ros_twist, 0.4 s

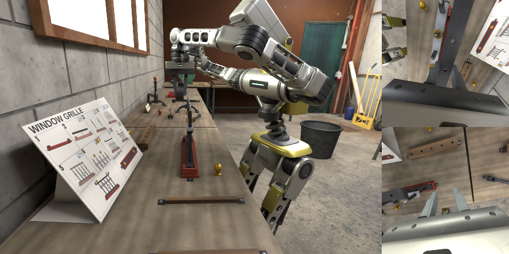R 324 -331 322, 19 -7 -98, -35 -94 0, 38. L 443 -75 289, 0 0 -100, 94 -35 0, 28. Base. Camera 729 725 408, -37 -88 -30, -92 38 1

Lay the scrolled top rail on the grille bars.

right_twist: {linear: {x: 0.000, y: 0.000, z: 0.000}, angular: {x: 0.00, y: 0.00, z: 0.00}}
right_gripper: {position: 0.038}
left_twist: {linear: {x: -0.074, y: 0.029, z: -0.025}, angular: {x: 0.00, y: 0.00, z: 0.00}}
left_gripper: {position: 0.000}
cmd_vel: {linear: {x: 0.000, y: 0.000}, angular: {z: 0.000}}
